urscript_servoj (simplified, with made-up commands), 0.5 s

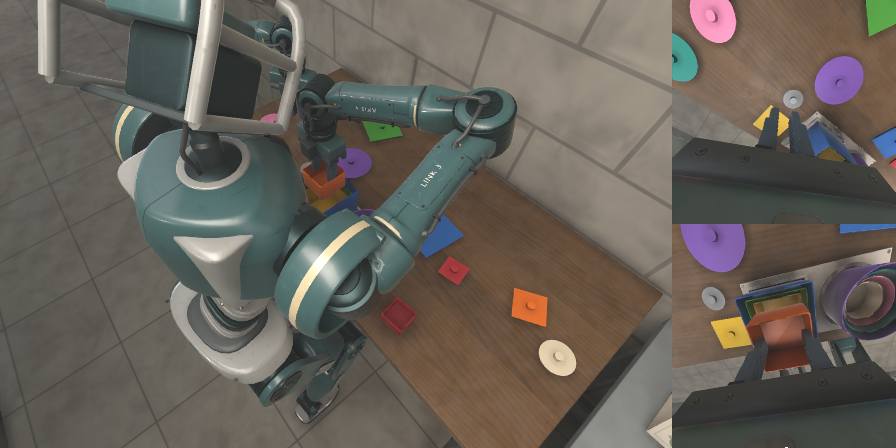R joints 107 5 -97 113 -76 79 114, 286 53 179, 0 0 -100, -14 -99 0, 49. L joints 92 61 -85 118 -86 95 -105, 395 251 182, 0 -1 -100, 31 -95 1, 15. Torso joints 377. Base. Camera -113 -370 811, 40 39 -83, 67 -74 -2
right: servoj([1.8692, 0.0892, -1.6901, 1.9744, -1.3279, 1.3724, 1.9824])
right: rq_move(142)
left: servoj([1.6078, 1.0698, -1.4840, 2.0628, -1.4968, 1.6632, -1.8330])
left: rq_move(219)
set_torso([0.377])
set_base([0.000, 0.000, 0.0000])

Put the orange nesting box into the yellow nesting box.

right: servoj([1.8201, 0.0550, -1.7639, 1.9685, -1.4044, 1.3066, 2.0201])
right: rq_move(135)
left: servoj([1.5956, 1.1398, -1.4801, 1.9862, -1.5198, 1.6667, -1.9289])
set_base([0.000, 0.000, -0.0004])
